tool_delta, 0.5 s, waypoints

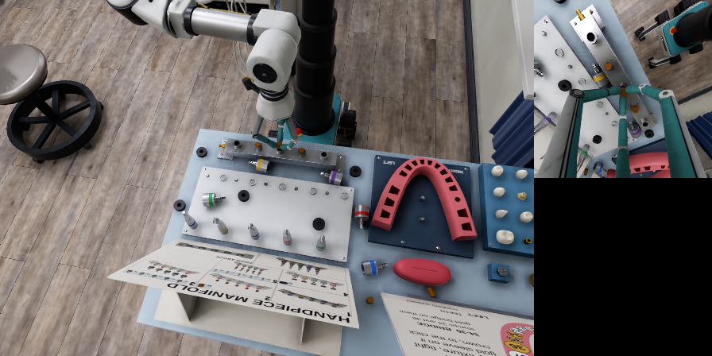R -31 801 503, 0 100 0, 95 0 32, 10, tips 0 -10 199, 10 6 199, -10 6 199. Base. Camera 868, -7 89 45, 100 8 0

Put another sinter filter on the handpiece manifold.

R500501511500500500490t500506498i491495497m510496496 B500500500
